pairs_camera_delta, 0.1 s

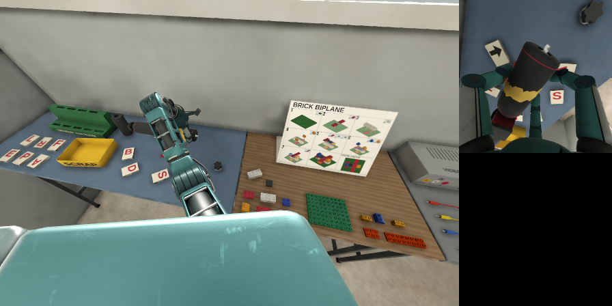R -211 -73 701, 1 55 83, -20 82 -54, 57, tips 0 -50 152, 26 15 150, -26 15 150. Base. Head 86 52. Camera 653, 0 -62 -79

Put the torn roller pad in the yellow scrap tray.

position x=+33 y=+2 z=-4 rotation rx=+0.4 ry=+0.1 rz=+0.0 grip=-15 thumb thumb_x=+0 thumb_y=+24 thumb_z=-4 index index_x=-6 index_y=-5 index_z=-2 middle middle_x=+7 middle_y=-5 middle_z=-2 | base forward=+0 left=+0 turn_left=+0.0 | head pan=-0.1 tilt=+0.0
